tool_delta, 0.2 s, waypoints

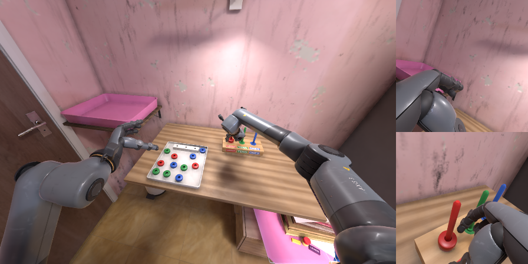R 212 511 649, -17 93 33, 92 3 39, 33, tips 17 13 123, 27 80 125, 6 44 71, -13 40 64. L -178 270 362, 59 42 69, 63 30 -72, 96, tips 17 13 122, 29 -106 124, 6 -107 125, -18 -107 121. Camera 603, 0 58 82, 100 0 0

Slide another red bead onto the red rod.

R490461490505500491499t500500500i500500500m500500503r500500502 L500500500
